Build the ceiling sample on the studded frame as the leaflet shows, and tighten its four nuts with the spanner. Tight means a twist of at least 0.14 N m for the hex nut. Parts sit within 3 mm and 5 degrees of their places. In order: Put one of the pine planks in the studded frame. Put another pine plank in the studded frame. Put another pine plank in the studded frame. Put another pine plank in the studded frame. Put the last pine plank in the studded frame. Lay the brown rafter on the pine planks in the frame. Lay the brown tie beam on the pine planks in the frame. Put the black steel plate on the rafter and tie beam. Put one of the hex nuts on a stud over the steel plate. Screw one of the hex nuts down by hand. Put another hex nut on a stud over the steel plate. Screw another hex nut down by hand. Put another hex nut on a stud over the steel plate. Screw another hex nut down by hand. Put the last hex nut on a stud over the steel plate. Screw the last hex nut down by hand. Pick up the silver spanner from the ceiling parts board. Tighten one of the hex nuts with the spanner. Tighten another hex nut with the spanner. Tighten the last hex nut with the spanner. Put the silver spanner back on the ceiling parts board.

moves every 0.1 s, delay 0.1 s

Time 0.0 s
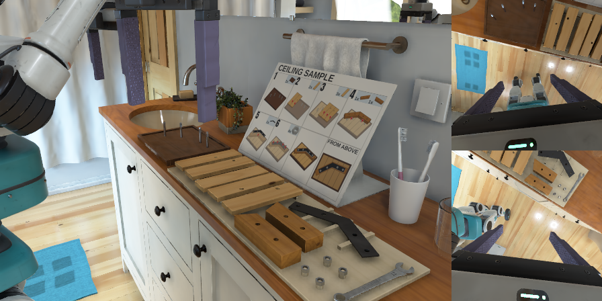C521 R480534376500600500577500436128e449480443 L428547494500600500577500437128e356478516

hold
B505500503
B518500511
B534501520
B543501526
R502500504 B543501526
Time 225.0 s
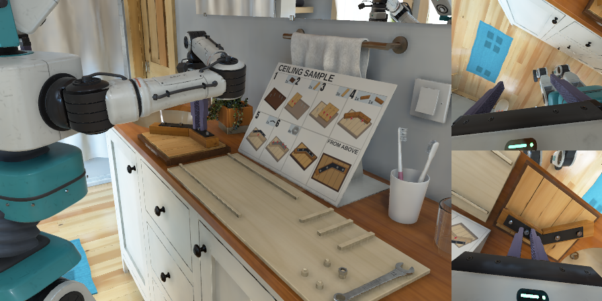C521 R477594543500600500409500542019e500541473 L337557544500600500591500458128e268516528

R500501500500490500500
hold
R500500500500500500497
R500500500500500500496
hold
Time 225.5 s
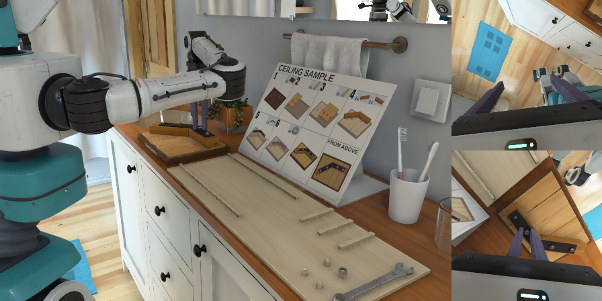C521 R478594543500600500403500525017e500541473 L337557544500600500591500458128e268516528

R500500500500500500497
hold
R500500500500500500497
hold
hold
R500500500500500500496
R500500500500500500508
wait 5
R500500500500523500500
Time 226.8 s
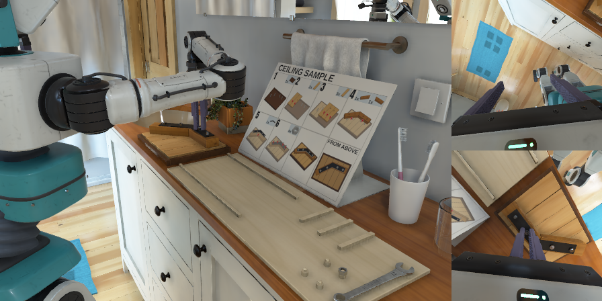C521 R477594543500600500403500525013e500541473 L337557544500600500591500458128e268516528

R500500500500545500500
R500500500500552500500e500496500
R500500500500552500500
R500500500500552500500
R500500500500553500500
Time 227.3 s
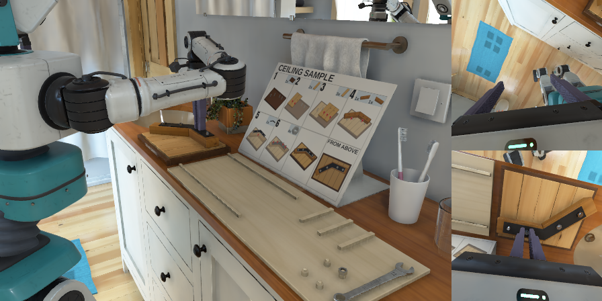C521 R477594543500600500463500593013e500541473 L337557544500600500591500458128e268516528

R500500500500553500500
R500500500500552500500e500498500
R500500500500552500500
R500500500500553500500
R500500500500553500500e500498500
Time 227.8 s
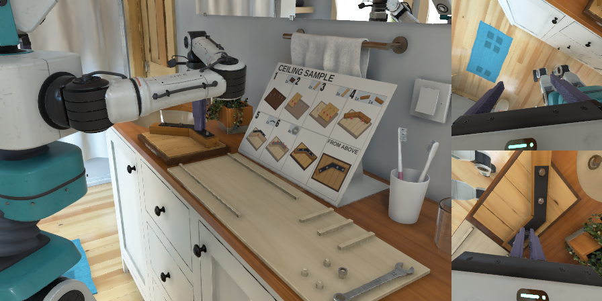C521 R477594543500600500559500581013e500541472 L337557544500600500591500458128e268516528

R500500500500553500500
R500500500500552500500
R500500500500552500500
R500500501500553500500e500497499
R500500501500553500500
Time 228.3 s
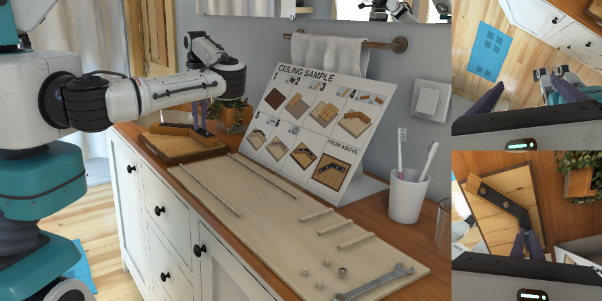C521 R477594543500600500600500493013e500540472 L337557544500600500591500458128e268516528

R500500501500553500500
R500500500500552500500
R500500500500552500500e500499500
R500500500500553500500
R500500500500553500500
